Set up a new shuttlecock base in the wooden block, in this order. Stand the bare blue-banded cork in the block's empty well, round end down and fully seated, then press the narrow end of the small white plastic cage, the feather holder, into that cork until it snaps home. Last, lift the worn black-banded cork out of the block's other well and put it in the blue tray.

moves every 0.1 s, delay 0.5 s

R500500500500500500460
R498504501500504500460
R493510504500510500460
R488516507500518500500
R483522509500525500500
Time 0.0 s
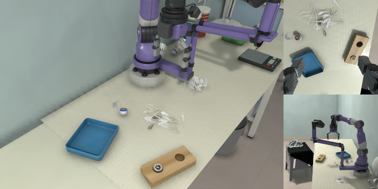C538 R519585400500600500575500434082

R481527511500529500468
R480528512500531500500
R480528512500531501500
R480528511500531501500
R480528511499531501500
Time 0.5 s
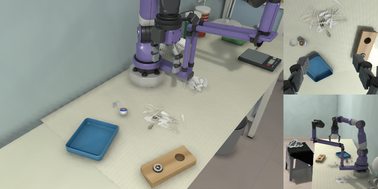C538 R515591402500600500560500420060

R480528511497531503500
R480527511495530505500
R480526511493529505500
R480526510492529505500
R480527510491530505500
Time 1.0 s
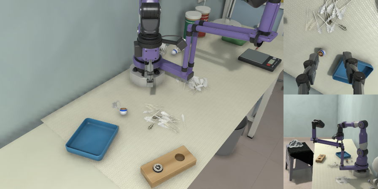C538 R504607408500600499505499400040

R481526510491528504500
R482523510491526503500
R486518508493520502500
R491512505495513501500
R496506502497507501500
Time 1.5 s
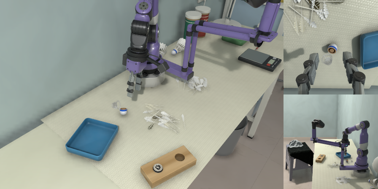C538 R493622414490599490450486415040

hold
R500500500
hold
hold
R499503499500504498500
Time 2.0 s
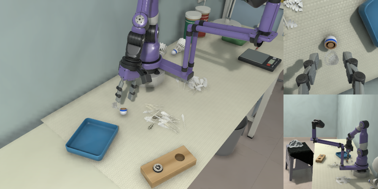C538 R485633418481597483423474442040

R499509498499509495500
R499512497499510494500
R498512497500509495500
R498512498500506497500
R499512498
R500508499
R500503500
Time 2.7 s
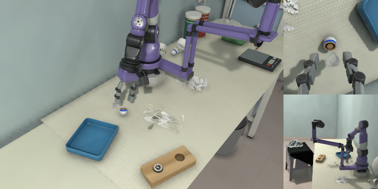C538 R485635418482597483418476448040

hold
R500500500500500500482
hold
hold
hold
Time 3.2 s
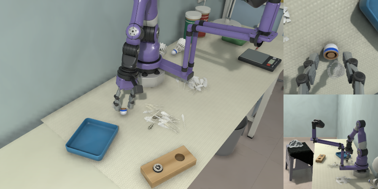C538 R484641417486598485412480456040

hold
hold
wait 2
R501490498500500499496
R503481495500498500500
R508483489501488502500
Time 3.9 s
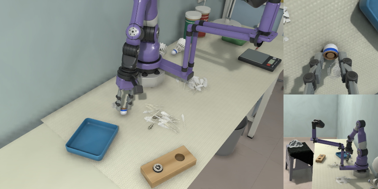C538 R484641417486598485412480456024

R514491482502478504500
R519496476502472505500
R522497473502470505500
R523497472503469505500
R522497472503469506500
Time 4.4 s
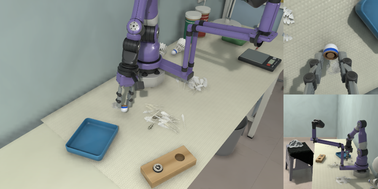C538 R485636415486598484414480453024

R522498472502469506500
R523498472502469506500
R523497472502469506500
R522497472503469507500
R522497472503469507500
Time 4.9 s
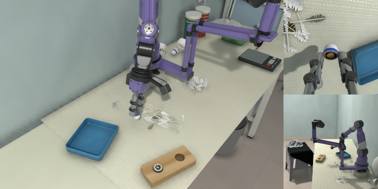C538 R496633401485597482454477414024

R523498472503469507500
R522498472502469507500
R522497472502469507500
R522497472503469507500
R522497473503470508500
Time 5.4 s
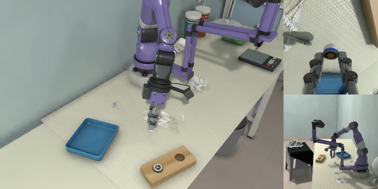C538 R508632386484597479513481403024

R519498476502474507500
R515499480501479505500
R509499487501487503500
R505499493500493502500
R502499497500497501500
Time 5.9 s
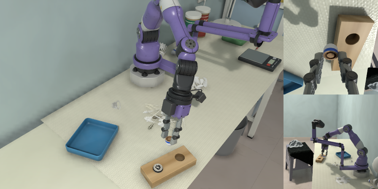C538 R521631370484596476567492426024

hold
R500500500
hold
R500501500
R500506499501500501500
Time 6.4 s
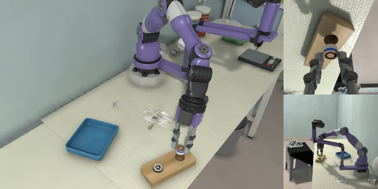C538 R527630363484595474585500448024

R500512499501500503500
R500513499
R500512500
R500511500
R500509500500500500511
R500505500
hold
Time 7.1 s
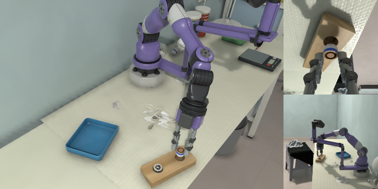C538 R527633362482595475585502448024

R500500500
hold
hold
hold
hold
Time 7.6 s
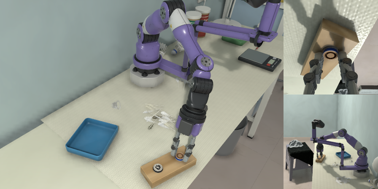C538 R527638362481595475585503448024

R499491502500501500515
R495484506501503500500
R485489519502512500500
R475497533502521501500
R470502541501526502500
R467503545501529502500
R465503546501530503500
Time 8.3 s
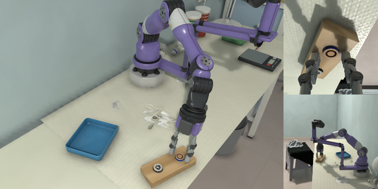C538 R527636362481595475585503447035

R465503546500530505500
R465503547500530506500
R465503547499529507500
R465503546498528508500
R467503545497528508500
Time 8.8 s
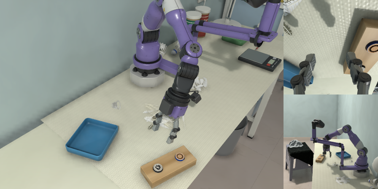C538 R514634380472595486559505419050

R472503539497524508500
R477502531498519507500
R484501521499513505500
R490500512499507503500
R496500505500503502500
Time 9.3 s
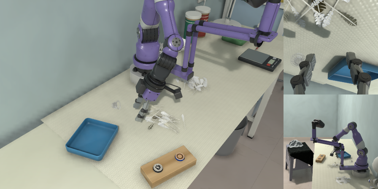C538 R495635406459591502508505400050

hold
hold
R496506501
R493512502500499500500
R493513503
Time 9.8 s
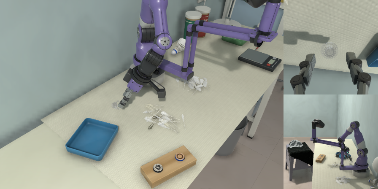C538 R484636420452587511477500403050

R494511502
R494510501
R495508501
R498505501
hold
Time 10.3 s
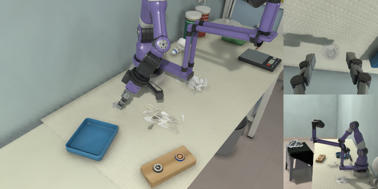C538 R482639421451586512476500403050

hold
R500499500500500500480
hold
hold
hold
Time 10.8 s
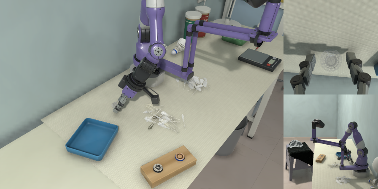C538 R479644422451587512476500403050

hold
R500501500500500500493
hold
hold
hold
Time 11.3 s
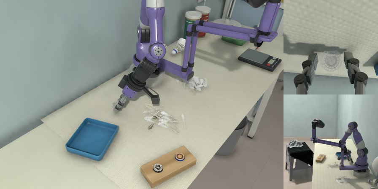C538 R479644422451587512476500403035

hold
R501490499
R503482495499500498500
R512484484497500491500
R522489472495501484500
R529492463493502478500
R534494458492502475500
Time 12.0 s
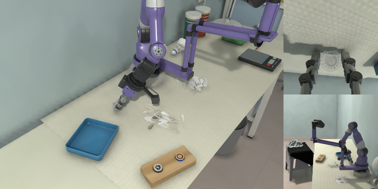C538 R479643422451586512476500403034

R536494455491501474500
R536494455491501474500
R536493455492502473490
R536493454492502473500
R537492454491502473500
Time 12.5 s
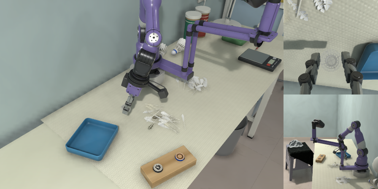C538 R490636408476597505474498403035

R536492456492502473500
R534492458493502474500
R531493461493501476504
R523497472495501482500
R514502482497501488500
